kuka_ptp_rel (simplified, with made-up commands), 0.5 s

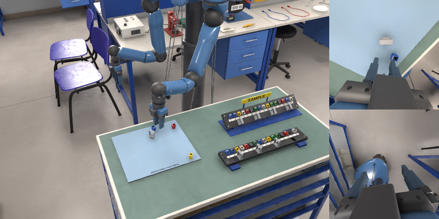R joints 44 -13 124 0 -110 -19, 271 -400 -7, 0 0 -100, -42 -91 0, 94. L joints -5 26 89 0 -112 -7, 582 170 67, 5 0 -100, -21 -98 -1, 32. Torso joints 697. Base. Camera 1577 903 1148, -64 -45 -62, -55 83 -3

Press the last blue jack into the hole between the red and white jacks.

L: PTP_REL {A1 -3.45, A2 2.84, A3 -4.73, A4 -0.39, A5 -0.74, A6 -4.14}
